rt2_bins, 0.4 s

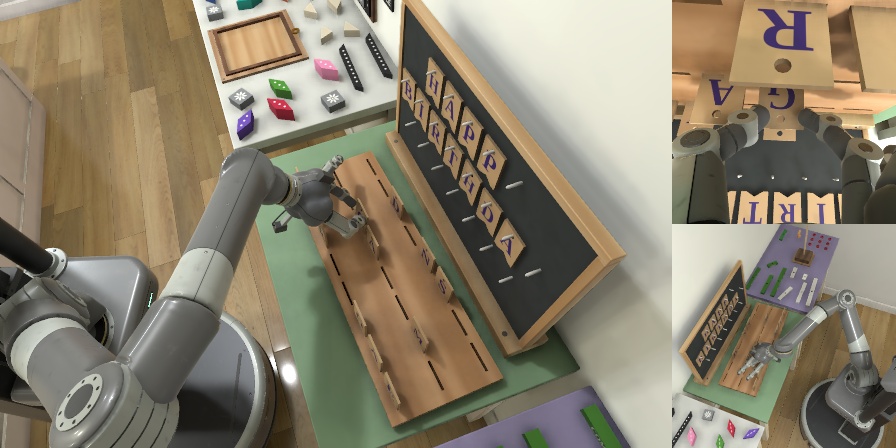R 600 261 82, 61 23 -76, -36 93 0, 30, tips 0 -28 176, 30 122 159, 0 25 178, -30 122 159. Base. Camera 630 -249 851, -7 53 -85, 100 0 -8

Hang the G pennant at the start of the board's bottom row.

0 127 127 128 128 128 128 212 128 128 128 128 126 129 128 128 128 128 128 127 128 128 128
